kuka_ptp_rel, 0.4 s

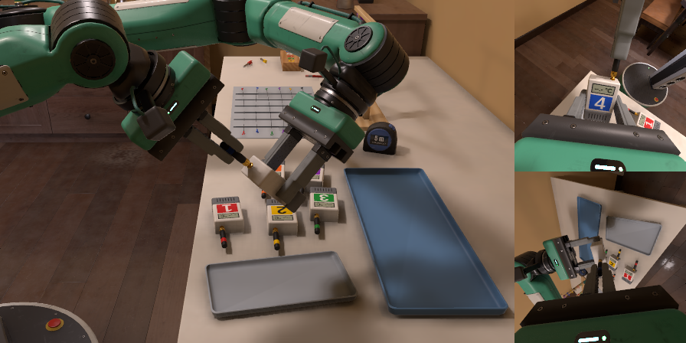R joints 91 -14 -71 57 -89 62 78, 614 345 235, 8 70 -71, -13 -70 -71, 8. L joints 104 61 -104 71 142 -88 93, 633 405 176, -8 -70 -71, -99 11 0, 49. Torso joints 513. Camera 1109 35 506, -72 52 -46, 58 81 0

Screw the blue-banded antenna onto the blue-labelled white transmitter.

R: PTP_REL {A1 0.26, A2 0.21, A3 -0.55, A4 0.21, A5 0.49, A6 -0.53, A7 51.65}
R: GRIP(0.0)
L: GRIP(39.4)
